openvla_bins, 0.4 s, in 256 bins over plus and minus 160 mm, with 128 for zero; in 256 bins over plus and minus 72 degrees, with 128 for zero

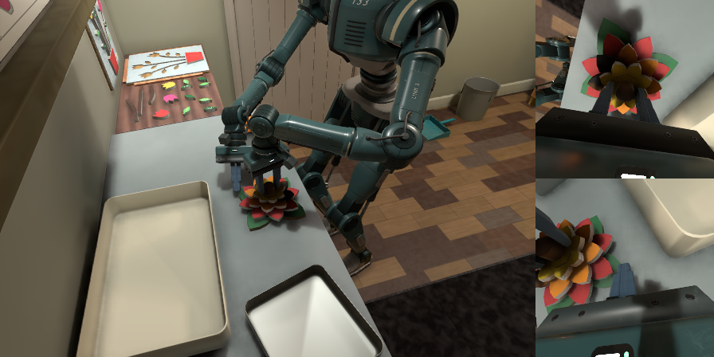R -91 26 973, 3 100 -2, -100 3 3, 0. L 3 20 907, 5 73 68, -87 37 -34, 38. Base. Camera 702, -5 -73 -68

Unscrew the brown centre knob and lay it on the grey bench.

128 128 128 128 128 128 0 128 128 128 132 190 186 89 128 128 128
